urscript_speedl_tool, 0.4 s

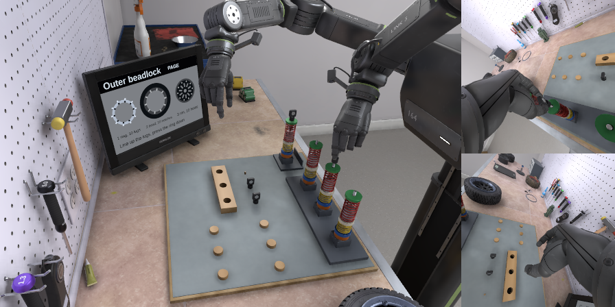R -2 349 692, 17 98 -6, -32 0 -95, 28, tips 13 11 104, 13 68 105, 5 36 62, -8 34 55, -18 33 50. L 242 398 595, -1 100 -2, 49 3 87, 8, tips 13 -24 104, 13 -51 105, 6 -38 53, -8 -35 48, -18 -35 43. Base. Camera 601, 2 57 82, 100 -3 0

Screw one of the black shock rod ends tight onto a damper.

speedl(in_tool([0.000, 0.000, 0.000, 0.00, 0.00, 0.00]), a=5) # right
rq_move(165) # right
set_thumb([0.000, 0.000, 0.000]) # right
set_index([0.000, 0.000, 0.000]) # right
set_middle([0.000, 0.000, 0.000]) # right
set_ring([0.000, 0.000, 0.000]) # right
set_little([0.000, 0.000, 0.000]) # right
speedl(in_tool([-0.002, -0.001, 0.022, 0.00, 0.00, 0.00]), a=5) # left
rq_move(255) # left
set_thumb([0.000, 0.000, 0.000]) # left
set_index([0.000, 0.000, 0.000]) # left
set_middle([0.000, 0.000, 0.000]) # left
set_ring([0.000, 0.000, 0.000]) # left
set_little([0.000, 0.000, 0.000]) # left
set_base([0.000, 0.000, 0.000])
